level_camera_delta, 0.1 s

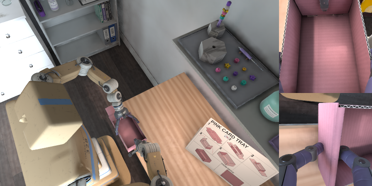R 20 1258 287, -18 94 30, -48 -35 80, 4, tips 0 -10 144, 0 10 146. L -45 1243 399, 34 74 -58, -86 0 -51, 126, tips 0 80 144, 0 -79 144. Base. Camera 2058, 2 88 47, 100 -3 0

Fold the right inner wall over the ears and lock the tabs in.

R500498501501500500496t500520490i500471482 L499507500500500500500t500496502i500506503 B500500500
